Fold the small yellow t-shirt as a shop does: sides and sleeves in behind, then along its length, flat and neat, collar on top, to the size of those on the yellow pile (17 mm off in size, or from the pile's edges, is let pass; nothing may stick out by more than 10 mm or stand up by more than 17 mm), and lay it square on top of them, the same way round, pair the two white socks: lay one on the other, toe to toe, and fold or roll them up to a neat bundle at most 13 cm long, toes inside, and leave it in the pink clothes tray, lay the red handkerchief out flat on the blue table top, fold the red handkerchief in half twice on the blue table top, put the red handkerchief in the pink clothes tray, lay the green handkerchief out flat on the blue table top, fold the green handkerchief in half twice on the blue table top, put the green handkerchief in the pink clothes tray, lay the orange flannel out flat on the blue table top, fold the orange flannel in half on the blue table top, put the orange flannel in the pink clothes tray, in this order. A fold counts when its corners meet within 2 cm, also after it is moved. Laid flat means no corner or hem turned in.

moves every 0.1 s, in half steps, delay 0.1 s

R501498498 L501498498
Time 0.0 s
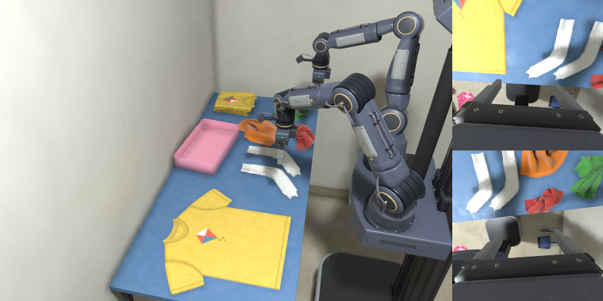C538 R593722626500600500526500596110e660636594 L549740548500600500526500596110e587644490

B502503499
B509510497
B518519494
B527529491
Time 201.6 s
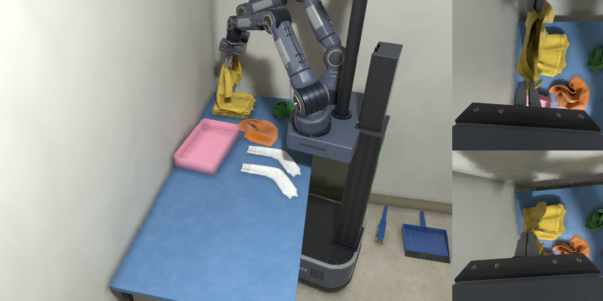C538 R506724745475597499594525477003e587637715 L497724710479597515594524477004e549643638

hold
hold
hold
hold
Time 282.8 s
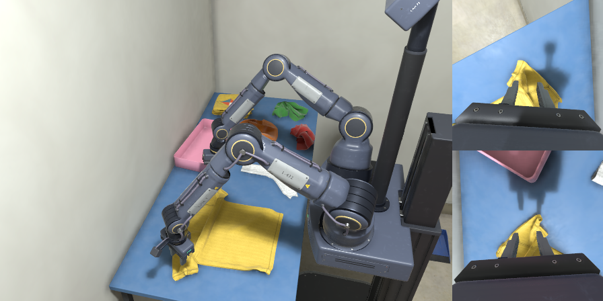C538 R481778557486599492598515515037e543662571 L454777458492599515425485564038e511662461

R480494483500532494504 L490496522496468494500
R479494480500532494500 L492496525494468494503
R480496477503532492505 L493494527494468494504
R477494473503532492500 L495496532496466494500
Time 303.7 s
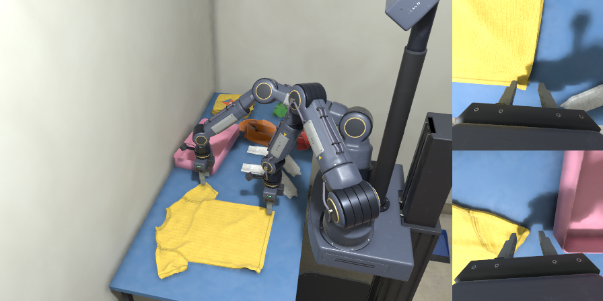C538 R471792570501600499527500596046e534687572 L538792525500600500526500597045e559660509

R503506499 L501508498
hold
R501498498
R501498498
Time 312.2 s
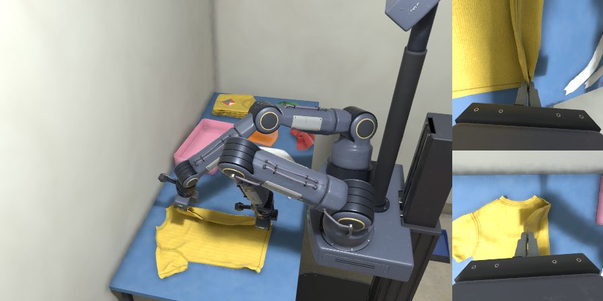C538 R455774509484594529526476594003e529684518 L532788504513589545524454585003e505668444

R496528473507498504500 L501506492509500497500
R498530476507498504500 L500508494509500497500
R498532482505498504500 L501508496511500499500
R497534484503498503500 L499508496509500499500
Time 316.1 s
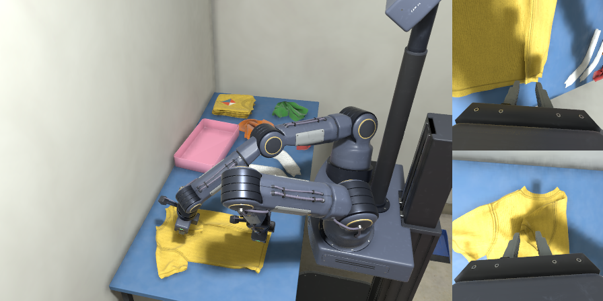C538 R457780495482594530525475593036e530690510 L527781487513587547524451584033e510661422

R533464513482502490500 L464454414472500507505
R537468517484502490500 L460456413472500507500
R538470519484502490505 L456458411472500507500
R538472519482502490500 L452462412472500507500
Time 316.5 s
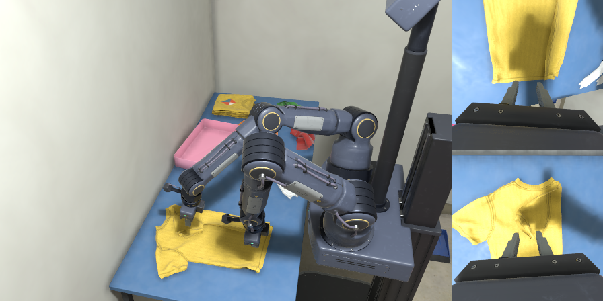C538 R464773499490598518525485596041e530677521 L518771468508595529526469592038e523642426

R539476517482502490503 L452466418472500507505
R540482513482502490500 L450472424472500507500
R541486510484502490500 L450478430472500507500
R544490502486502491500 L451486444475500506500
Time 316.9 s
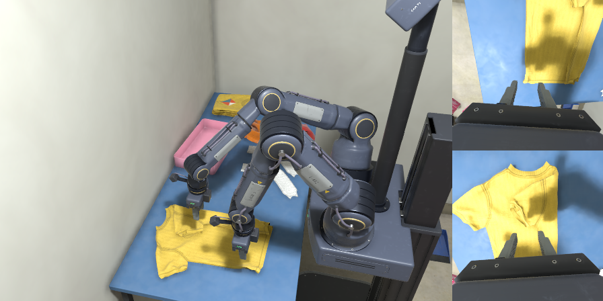C538 R472769501497600506526495597044e532669531 L507765452503599511527489596043e531634431

R544494494487502494500 L450492456477500505500
R549496487491502495500 L443498470486500504500
R554498484 L431500479495500503503
R561498476 L417504485
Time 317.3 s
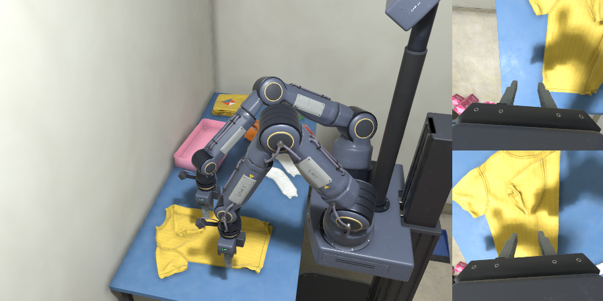C538 R482768499500600500527500596044e534663534 L494765444500600500527499596043e528636435

R567498470 L406506491
R572498467e517470487 L398506497
R575500464 L392508502
R572498463 L397510505
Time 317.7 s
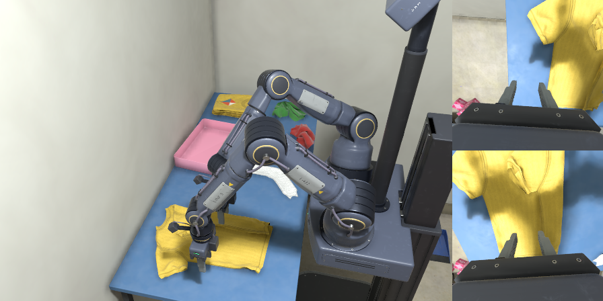C538 R496768492500600500527500596044e538656531 L472766443501600500527499596046e519645435

R569498458 L401510507
R565498458 L413510509
R561500457 L420512513
R551502454 L435512516
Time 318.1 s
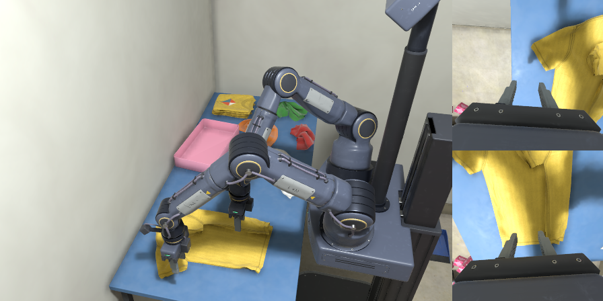C538 R509768483500600500527500596044e542651524 L453769445501600501527499596046e510657437

R541506446 L448516516
R534516436 L459522516
R527526425 L465526518
R521532420 L470528520
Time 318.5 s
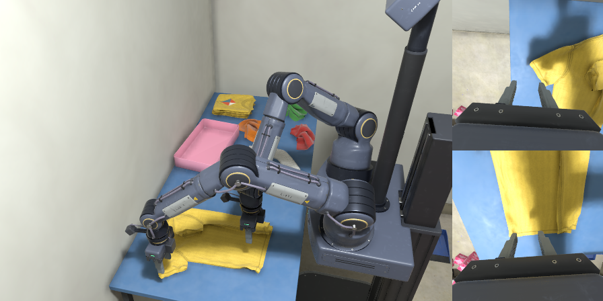C538 R517772469500600500527500596044e544653512 L443774448501600500527499596046e505668440

R514532422 L477528520
R511526436e496538456 L486524516
R506518458 L492514512
R503508478 L497506508
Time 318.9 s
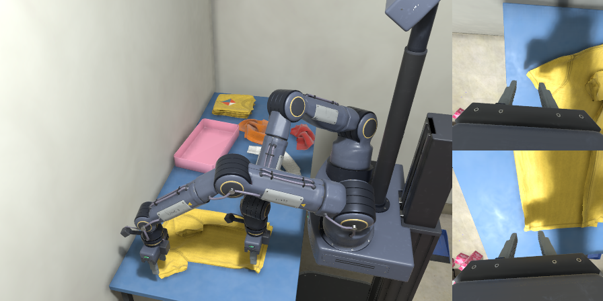C538 R518778455500600500527500596044e543661502 L439779451501600500527499596046e502675442

hold
hold
hold
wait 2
R502506501 L502504501
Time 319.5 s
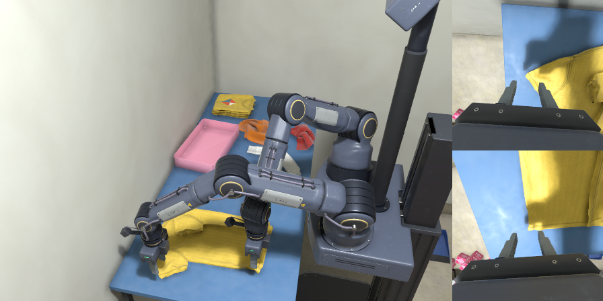C538 R518778454500600500527500596044e543661501 L439780452500600500527499596046e502675442

R504514501 L502510501
R503524503 L504520501
R501528503 L504526499
R501534503 L505532497
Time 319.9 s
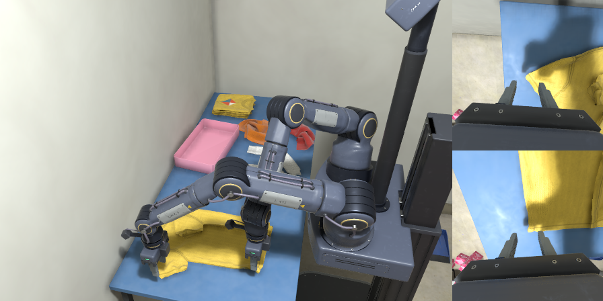C538 R519783454500600500527500596044e542665500 L439784452500600500527499596046e501678442

R501536503 L503534499
R503538503 L503532499
R503534503 L504528499
R503524503 L504520499
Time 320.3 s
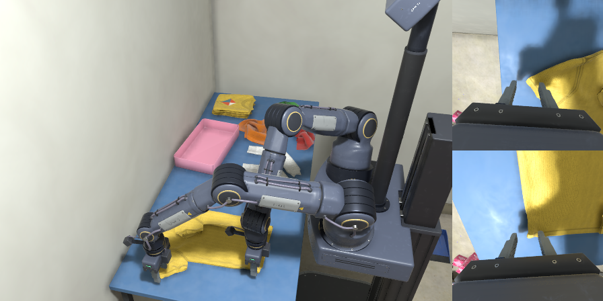C538 R519791455500600500527500596044e541670497 L439791451500600500527499596046e500683442

R501516503 L502514501
R502508501 L502506501
hold
hold
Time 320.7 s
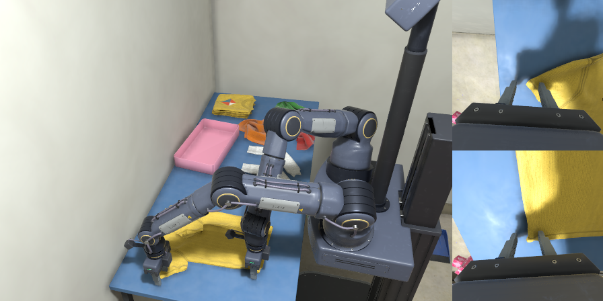C538 R519793455500600500527500596044e541672497 L439793451500600501527499596046e500685442

L502498501
hold
R502500501 L502500501
R502502501 L502502501
R501504503 L504506501
R501506503 L504506501
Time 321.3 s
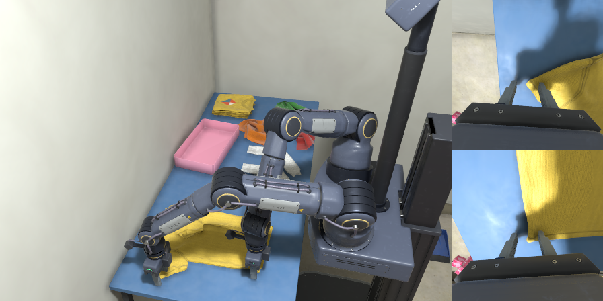C538 R519794455500600500527500596044e541672497 L439794451500600500527499596046e500686442

R502506501 L504506501
R502504501 L502504501
R502504501 L502504501
R502504501 L502506501
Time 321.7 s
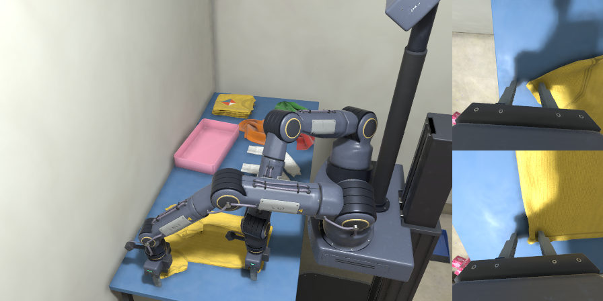C538 R519795455500600500527500596044e540674496 L439795451500600501527499596046e499687442

R502504501 L502506501497500501500
R502504501 L504504501
hold
hold
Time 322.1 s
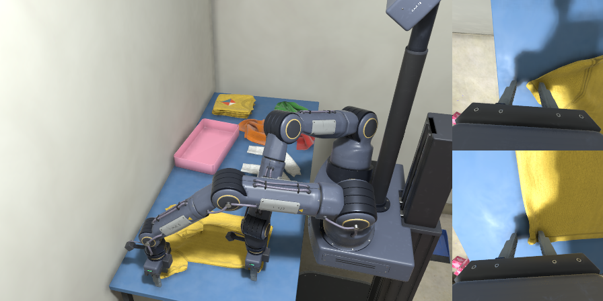C538 R519796455500600500527500596044e540674496 L439795451500600500527500596046e499687443

hold
R503504503499500502497 L504504501500500500496
R503504503499500502497 L503504503
R503504505498500499495 L504504506498500499492
R503502505498500499500
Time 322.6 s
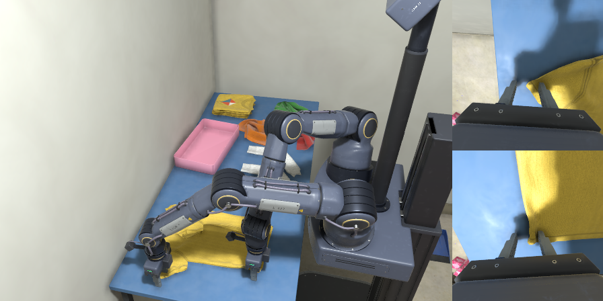C538 R519796455500600501527499596039e540674496 L439795451500600501527499596046e499687443

R503502505498500499496 L504504506498500499491
R504504506 L503504503
R504504506499500502497 L505504504499500502497
R504504508 L504504506
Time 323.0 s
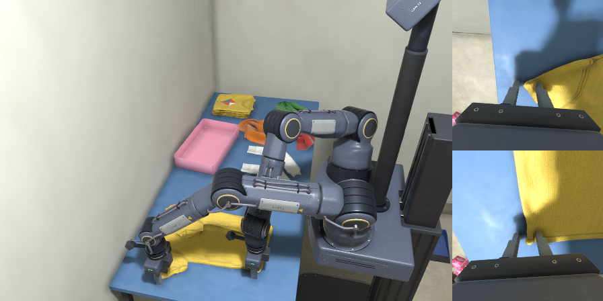C538 R519796456500600500527500596031e540673496 L439795452500600500527500596031e500687443

R504504508500500500497 L505504504498500499496
L504504506
R504504506500500500496 L505504504498500499497
R504504508 L505504504
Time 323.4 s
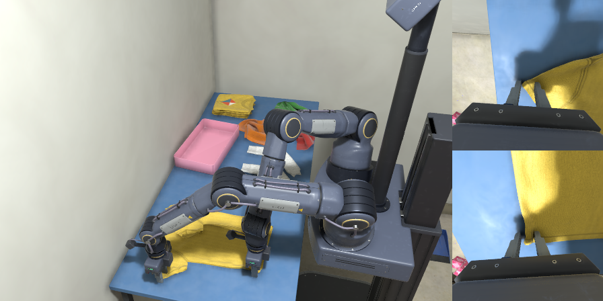C538 R519796456500600500527500596024e540673497 L439795453500600500527500596024e500687444

R504504506500500500497 L505504504500500500497
R504504508 L506504506
R504504506500500500497 L507504504500500500497
R504504508 L506504506
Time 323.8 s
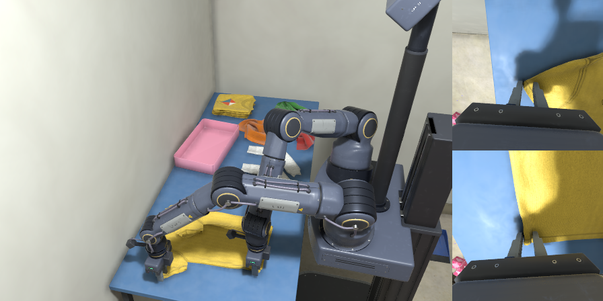C538 R519796457500600500527500596018e540673497 L440795453500600500527500596018e500686444

R504504506500500500496 L505504504498500499496
R504504508 L506504506
R504504508498500499493 L506506506500500500493
R505504510500500500493 L506506508500500500493
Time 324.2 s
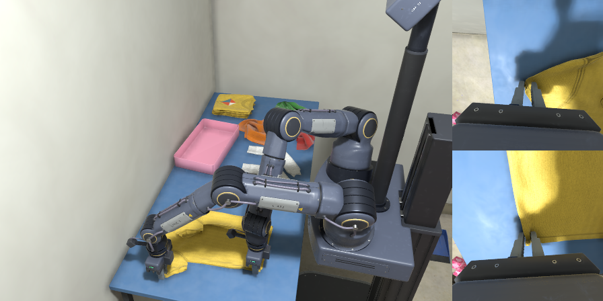C538 R519796458500600500527500596008e540672498 L440795454500600500527500596007e500686445

R506504508 L506504506500500500495
R504504506500498500495
R504504506
R503504503500500500500
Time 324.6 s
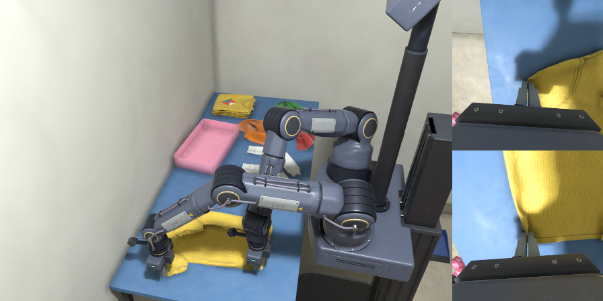C538 R520796459500600500526500597003e540672498 L440795455499600500527500596002e500686445

R503504503
hold
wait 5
Le497510491
Le496512482
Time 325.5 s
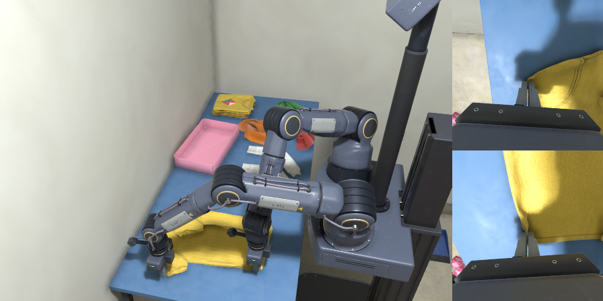C538 R520796459500600500526500596003e540672498 L440795455499600500527500596002e500686444

L504500501
R503500503 L504494501
R503498505 L505482504498500499500
R503494505 L504468508
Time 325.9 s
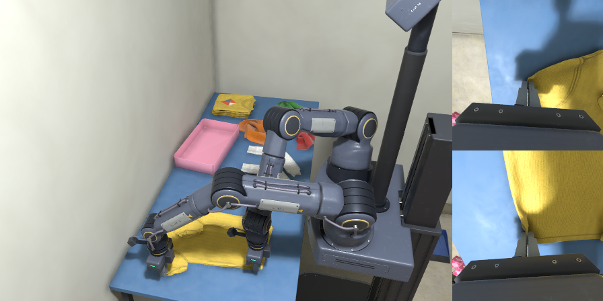C538 R520795459500600500526500596003e540672498 L440794455500600500527500596002e500685443

R505490504 L503460509e504478495
R505488504 L505458510e504476495
R503488503 L506460513
R503486505497502501500 L507460517498502499500
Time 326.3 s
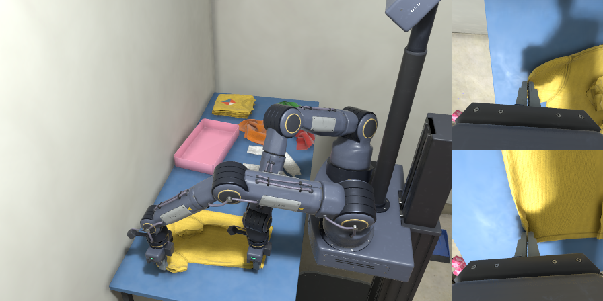C538 R520793460500600500526500596003e541670499 L441786458500600500527500596002e501679443

R504488506 L506462519
R504488508496500501500 L508464522497500501500
R504490508496500501500 L508464526497500503500
R503490509495500503500 L510468527495500503500
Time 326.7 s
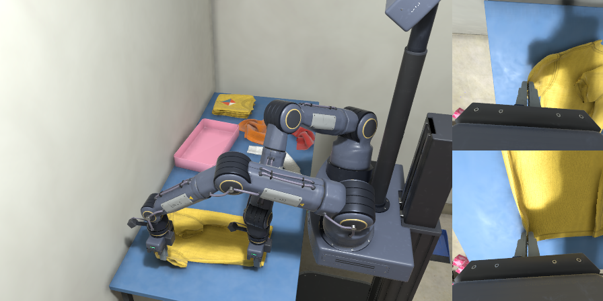C538 R520791461500600497527503596003e541667501 L442779462499600498527502596002e503673446

R504490508495500503500 L509470528495500503500
R504490508493500502500 L511472531494500504500
R505492510491500501500 L513474532494500506500
R505492510491500503500 L510474533494500506500
